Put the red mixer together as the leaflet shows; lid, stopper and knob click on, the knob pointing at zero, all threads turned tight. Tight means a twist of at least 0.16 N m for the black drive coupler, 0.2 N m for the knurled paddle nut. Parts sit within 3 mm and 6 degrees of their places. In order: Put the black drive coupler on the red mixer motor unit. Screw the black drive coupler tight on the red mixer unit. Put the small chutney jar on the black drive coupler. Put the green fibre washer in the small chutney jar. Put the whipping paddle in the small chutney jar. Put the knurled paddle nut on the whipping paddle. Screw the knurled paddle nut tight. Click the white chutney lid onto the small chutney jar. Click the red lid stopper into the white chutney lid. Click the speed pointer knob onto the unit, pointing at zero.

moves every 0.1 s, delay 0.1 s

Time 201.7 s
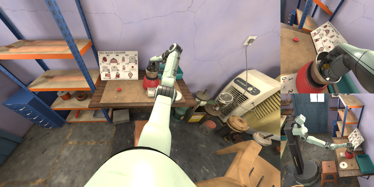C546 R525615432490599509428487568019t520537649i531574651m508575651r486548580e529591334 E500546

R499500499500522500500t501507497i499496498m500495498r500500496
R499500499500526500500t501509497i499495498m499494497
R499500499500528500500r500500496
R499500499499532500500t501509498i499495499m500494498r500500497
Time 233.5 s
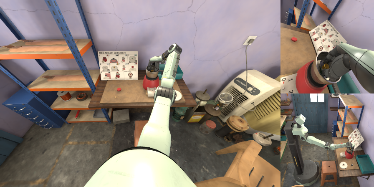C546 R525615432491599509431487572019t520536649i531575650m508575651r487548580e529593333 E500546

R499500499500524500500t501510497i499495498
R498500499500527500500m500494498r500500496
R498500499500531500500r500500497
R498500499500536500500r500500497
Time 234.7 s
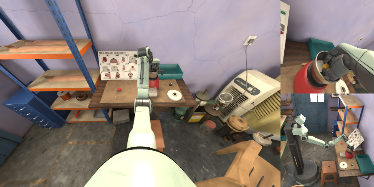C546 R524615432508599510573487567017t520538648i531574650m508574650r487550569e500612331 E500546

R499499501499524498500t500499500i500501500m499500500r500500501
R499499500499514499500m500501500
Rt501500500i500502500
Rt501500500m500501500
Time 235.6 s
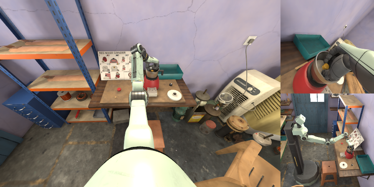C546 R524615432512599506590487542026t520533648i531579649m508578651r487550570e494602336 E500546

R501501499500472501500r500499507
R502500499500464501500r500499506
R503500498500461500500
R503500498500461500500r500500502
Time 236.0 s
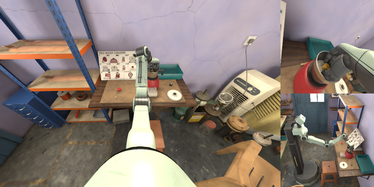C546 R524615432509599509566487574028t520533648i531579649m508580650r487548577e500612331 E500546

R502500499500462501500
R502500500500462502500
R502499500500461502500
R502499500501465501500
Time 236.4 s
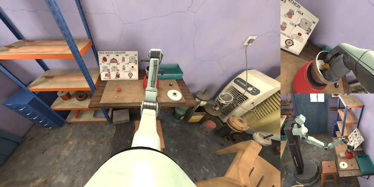C546 R524615432503599512513488598028t520533648i531579649m508580650r487548579e512616328 E500546

R502499500501472501500t500499500i500501500
R501499500500482502500t500503500i500498500m500497500
Rt500504500i500497500m500496500
R500500500500498501500m500496500
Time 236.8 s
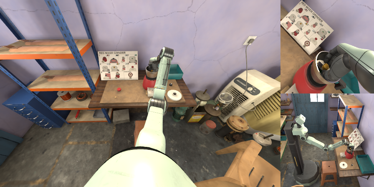C546 R525615432497599513471487595028t520533648i531579649m508580650r487548579e521610329 E500546

Rt500503500i500497500m500496500
Rt500503500i500497500m500496500
Rt500499500i500496500m500499500
Ri500496500m500501500
Rt500509498i499497499m500495498
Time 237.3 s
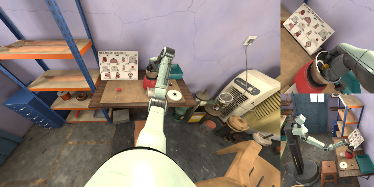C546 R525615432496599513470487594020t520536649i531574650m508575650r487548579e522610329 E500546

Rt502523493i498491497m499488496r500500497
Rt503528490i498488495m499486494r500500496
R500501500500506500500i498488496
R500501500500515500500i498487496m500486494r500500497
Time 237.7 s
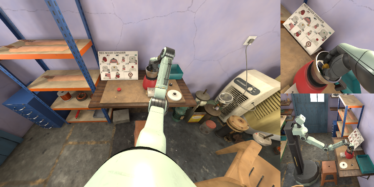C546 R525615432496599513471487595015t520539648i531573649m507574650r487548576e521610329 E500546

R499502499500520500500t503527490r500500497
R499503500500522500500t503529489i497485495m499485493r500500497
R499503500499522500500t504531488i497485494m499483492r500501497
R499504500499521499500t505534485i497483493m499481491r500501497
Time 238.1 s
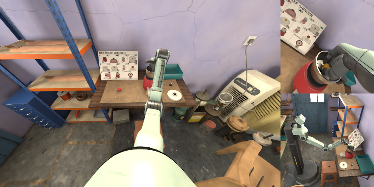C546 R525615432499599514501486599015t519540648i531573650m508574650r487549573e516615328 E500546

R499504500499521499500t505536484i497482493r500501497
R499504500499522499500r500501497
R499504500500522499500t506536484
R500504500500522500500
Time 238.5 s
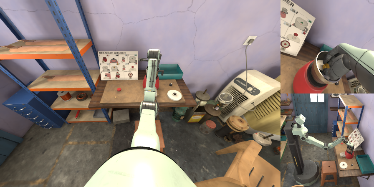C546 R524615432504599513533487594014t517540648i532572649m508575650r487550569e509616328 E500546

R500504500499522500500t509535484m499479490r500502499
R500504500499522499500
R500504500499518499500
R500504500499513500500
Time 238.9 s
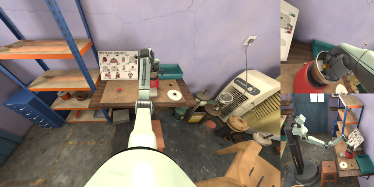C546 R524615432508599511560486578013t516541647i532571649m509576650r487552567e502614330 E500546

R501504500499511500500t511535485
R501504500499510500500
R501504499499509500500
R501504499499509500500t513535484m497477489
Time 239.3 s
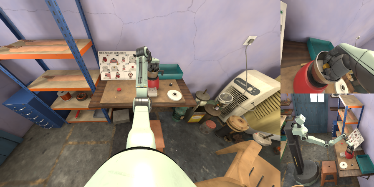C546 R524615432509599510572487568013t515541647i533571649m509576650r487552567e499612332 E500546

R501504499499510500500
R501504499499510500500
R501504499499510500500
R501504500499510500500
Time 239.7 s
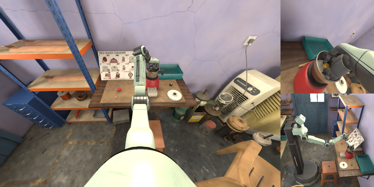C546 R524615432510599508581487558012t516542647i533571649m506574650r487552567e496609333 E500546

R501504500499510500500
R501504499499510500500t514534485i495483493m501480490
R501504499499510500500
R501504500499510500500
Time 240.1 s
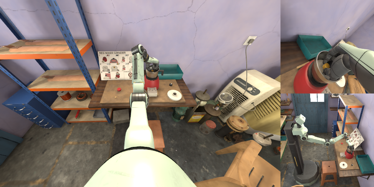C546 R524616432512599507588487546012t516542647i533571649m506574650r487552567e494604335 E500546

R501504500499510500500
R501504499499510500500t515535485i494482493
R501504499499508500500
hold
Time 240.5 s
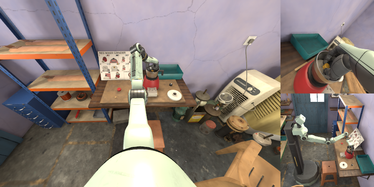C546 R524616432512599505593487534012t515542647i532572649m506574650r487552567e493599337 E500546

Rt516535484i496481492
hold
Rt516533486i496481492
Rt508517495i498491497m501490496
Rt499500500i499500500m500499500
Rt500499500i500501500m500501500
hold
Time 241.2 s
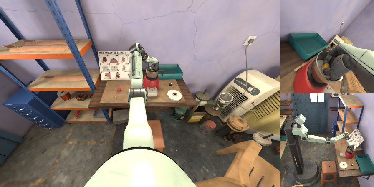C546 R524615432513599505594487533014t515540647i532573650m506575650r487552567e492598337 E500546

Rt501500500i499500500m500501500
Rt501499500i499500500m500502500
Rt501494500i499504500m500505500r500499501
Rt503493501i499505500m501504500r500498505
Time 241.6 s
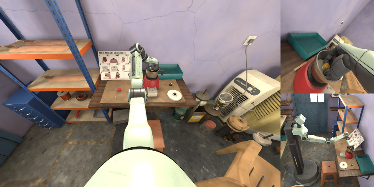C546 R524616432513599504594487532018t515539648i531576650m506576650r487552567e492598337 E500546

Rt503494501i500505500r500497508
Rt503498501i500502500m502500500r500497508
R500499500500496500500i500499500r500499506
R500499500500489500500t503499500m501500500r500500504
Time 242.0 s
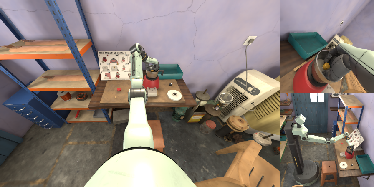C546 R524617432512599504594487532029t517533648i531581650m507580650r487549575e492598337 E500546

R500498499500482500500i500499500
R501498498500475500500t502500500r500500502
R501498499501475500500
R501498499501480500500t500499500i500499500m500499500
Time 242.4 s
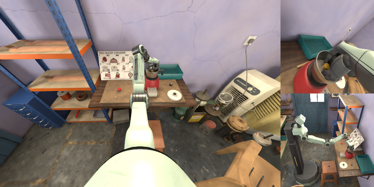C546 R524616432511599507582487556028t520532648i531580650m508580650r487549579e496607334 E500546

R500499499500488500500t499503500i500496500m500496500
Rt499505500i500495500m500495500
R500500500500499501500i500495500m500495500
Rt500504500i500499500m500494500
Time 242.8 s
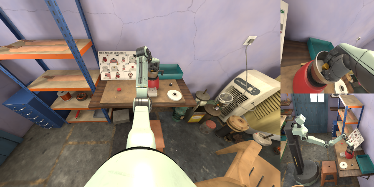C546 R524615432510599509569486571023t520534649i531577650m508576650r487549580e499612331 E500546

Rt500504500m500500499
Rt500507498i499495498m500496498r500500499
Rt502520493i498487496m499490495r500500497
Rt503526490i498484495m499485494r500500496
R500500500500503500500t503526490
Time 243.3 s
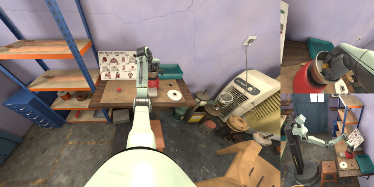C546 R524615432509599509569487571016t520539648i530574650m508574650r487549578e499612331 E500546

R500500500500506500500t503527490i498485495m499486494r500500497
R500501500500508500500i497485495r500500497
R500501500500509499500t504529488i497484494m500484493r500500497
R500501500500509499500t505532487i497483494r500501497
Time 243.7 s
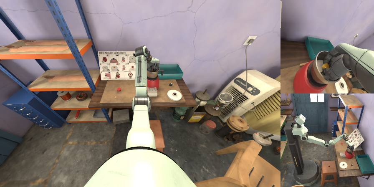C546 R524615432510599509576487564014t518540648i531573650m507573649r487549574e498610332 E500546

R500501500500509500500t506535485i496481493m500482492r500501497
R500502500500509500500t507536484m498481491r500501497
R500502500500509500500r500501497
R500502500499509500500i497480492r500501497
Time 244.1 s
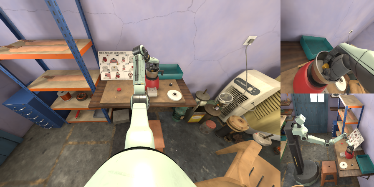C546 R524615432511599508583487553014t516540648i531573650m507573650r487550570e496607334 E500546

R501503499499509500500
R501503499500509500500
R501503500500509500500t511534485r500501499
R501503500499509500500
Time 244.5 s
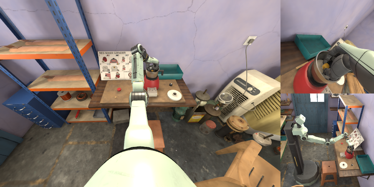C546 R524615432512599506590487542012t515541647i533572649m506572650r487551568e494603336 E500546

R501504500499509500500
R501504500500507500500
Rt513534485
hold
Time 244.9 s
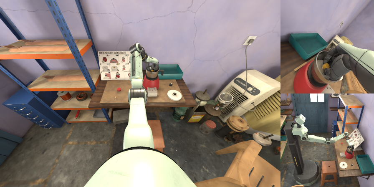C546 R524616432512599505594487532012t515541647i533572649m506572650r487552567e493598337 E500546

hold
Rt510525491i496486495m501487494
Rt503507498i498496499m501496498
Rt500499500i500501500m499500500
Rm499500500
Rt501500500i500501500m499500500
Rt501500500m500501500
Rt501497500i500503500m500504500
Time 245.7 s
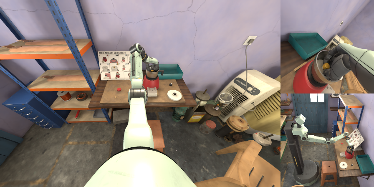C546 R524616432512599504594487532016t514539647i533574650m505574650r487552567e492598337 E500546

Rt500496500i500504500
hold
Rt501498500i499501500m501501500r500499503
R500497500t503497501i498502500m502502500r500497507
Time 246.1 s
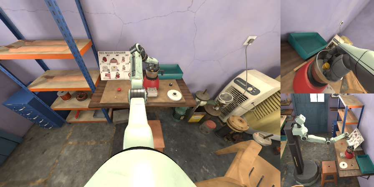C546 R524617432512599504594487532023t514535647i533578650m505577650r487552567e493598337 E500546

R500489500t504497501m502503500r500497508
R500479500r500498508
R500472500499497500500i499501500m501501500r500500506
R500471500499493501500t501500500
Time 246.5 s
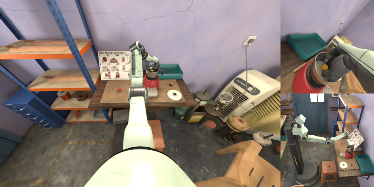C546 R524612432512599505594487532028t518533648i532579650m507580650r487548575e493596338 E500546

R500477500499485503500
R501484500498477503500r500500501
R502489500498475503500
R502493499498478503500
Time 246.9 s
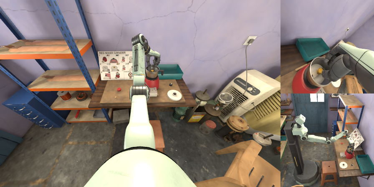C546 R524601432509600504585490552029t519533648i531580650m508580650r487549579e496595338 E500546

R500496500499485503500
R500498500499492502500
R500499500499496501500
hold
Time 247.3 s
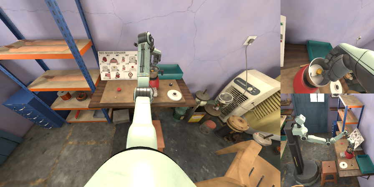C546 R524599432504600504570494571029t519533648i531580650m508580650r487549580e501597338 E500546

hold
hold
hold
R508497494500497500500t500497500i500503500m500503500
R519495488500495500500t500493500i500506500m500506500
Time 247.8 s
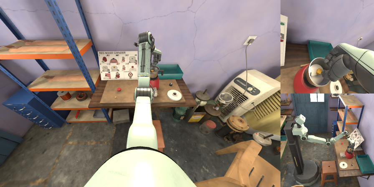C546 R524599432504600503569495572029t519533648i531580650m508580650r487549580e501596338 E500546

R530497481500493501500t500490500i500509500m500509500
R537502477500491501500t501491500i500508500m500508500
R539514475499491501500
R538527475499491501500
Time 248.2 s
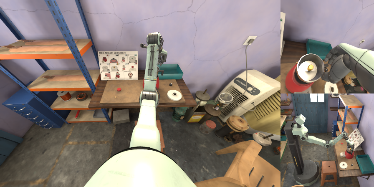C546 R536598424503600504561495579046t519523648i531589650m508589650r487549580e510603335 E500546

R537536477499491500500m500501500
R537540477499492500500
R536541477499492501500
R536541477499491501500
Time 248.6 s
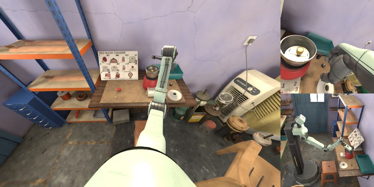C546 R553613413502600503549496587051t520521648i531591650m508591650r487549580e522617325 E500546

R535542477499491500500
R535541477499492500500
R531538480499493501500
R526535483500494501500
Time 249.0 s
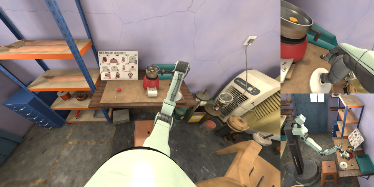C546 R568631403501600502537498593051t520521648i531591650m508591650r487549580e532629312 E500546

R518530488500496500500
R510524494500498500500
R504521497500499500500
R501520498
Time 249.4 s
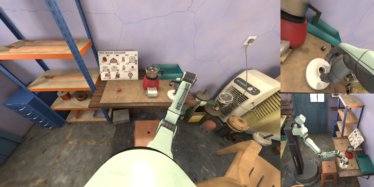C546 R577645398500600502530498595051t520521648i531591650m508591650r487549580e535635305 E500546

R501516499
R501510500
R500505500
R499503500
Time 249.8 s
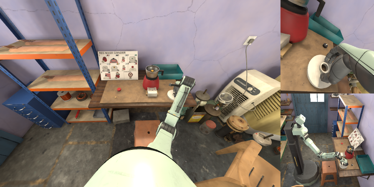C546 R578652397500600502530498595051t520521648i531591650m508591650r487549580e534637302 E500546

hold
hold
hold
R499500500
R498500500t500502501i500499501m500498500
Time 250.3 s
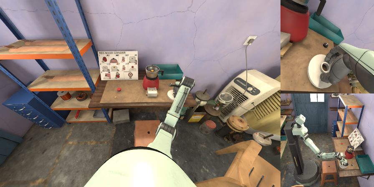C546 R577653397500600502530498595051t520521648i531591650m508591650r487549580e534638302 E500546

R498500500t500505500i500495500m500495500
Rt500508500i500492500m500491500
Rt500511500i500490500m500490500
Rt500511500i500490500m500490500
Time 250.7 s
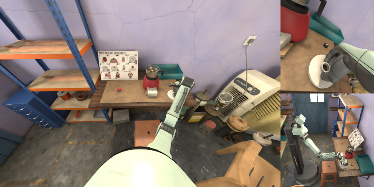C546 R577653397500600502530498595040t520526649i531585650m508584650r487549580e533638302 E500546

Rt500499500i500499500m500499500
Rt501510497i499495498m500495497r500500499
Rt502523493i498490496m500489495r500500496
R500499500t503533489i498485495m499485493
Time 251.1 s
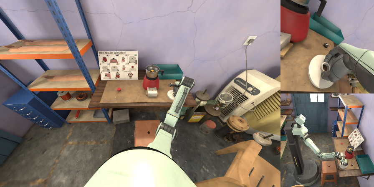C546 R577653397500600502530498595034t520528649i531581650m508581650r487549579e533638302 E500546

R500490500t503531490i498485496m499485494r500500496
R499479501t503531490i498484496m499484494r500500497
R495471503r500500497
R491466506500499500500r500500497
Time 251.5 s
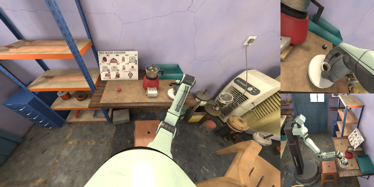C546 R576647397500600502530498595032t520530648i531581650m507581649r487549574e534636303 E500546

R484460511500498500500r500501497
R478454515500498500500
R475451517500497500500r500501497
R474450518499497500500
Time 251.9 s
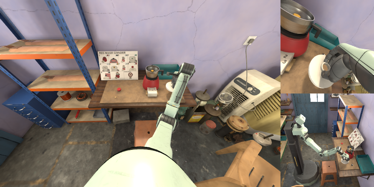C546 R568628403500600502527498596032t520530648i531581650m507581649r487550571e534628311 E500546

R473449518499498500500
R473450518500497500500r500501498
R471455520501497500500
R468461522500497500500
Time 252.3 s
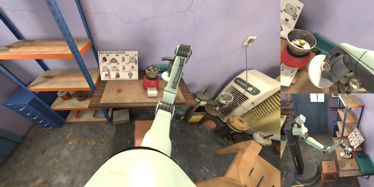C546 R556606411500600501523498597032t520530648i531581650m507581649r487550568e532613323 E500546

R463471524500496500500
R459481527501496500500
R456490530501496500500
R456495530501496500500
